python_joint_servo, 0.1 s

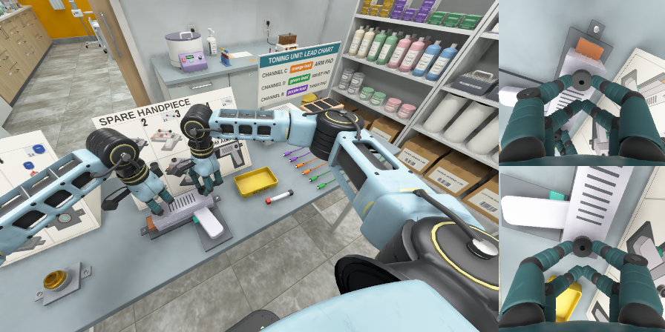R joints 84 33 -86 90 -91 88 -140, 498 -101 78, -3 9 -100, 96 30 0, 20, tips 19 -17 131, 19 19 131, -19 7 127, -19 -5 127. L joints 77 22 -77 88 -103 93 86, 500 37 81, 4 -8 -100, 92 39 0, 19, tips 18 17 131, 19 -18 131, -19 -6 127, -19 6 127. Torso joints 693. Base. Camera 125 -40 535, 61 -34 -72, -49 -87 0
right.servo_j([1.462, 0.570, -1.497, 1.576, -1.591, 1.530, -2.441])
right.gripper.move(0.020)
right.move_thumb(0.019, -0.017, 0.131)
right.move_index(0.019, 0.019, 0.131)
right.move_middle(-0.019, 0.007, 0.127)
right.move_ring(-0.019, -0.005, 0.127)
left.servo_j([1.341, 0.384, -1.337, 1.534, -1.791, 1.615, 1.507])
left.gripper.move(0.019)
left.move_thumb(0.018, 0.017, 0.131)
left.move_index(0.019, -0.018, 0.131)
left.move_middle(-0.019, -0.006, 0.127)
left.move_ring(-0.019, 0.006, 0.127)
torso.move(0.693)
base.move(0.000, 0.000, 0.000)

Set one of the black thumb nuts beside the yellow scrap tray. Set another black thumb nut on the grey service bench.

right.servo_j([1.469, 0.531, -1.500, 1.516, -1.582, 1.553, -2.766])
right.gripper.move(0.005)
right.move_thumb(0.019, -0.003, 0.126)
right.move_index(0.019, -0.002, 0.123)
right.move_middle(-0.019, -0.002, 0.123)
right.move_ring(-0.019, 0.003, 0.123)
left.servo_j([1.338, 0.369, -1.333, 1.520, -1.824, 1.633, 1.808])
left.gripper.move(0.004)
left.move_thumb(0.018, 0.004, 0.125)
left.move_index(0.019, 0.003, 0.123)
left.move_middle(-0.019, 0.002, 0.122)
left.move_ring(-0.019, -0.001, 0.123)
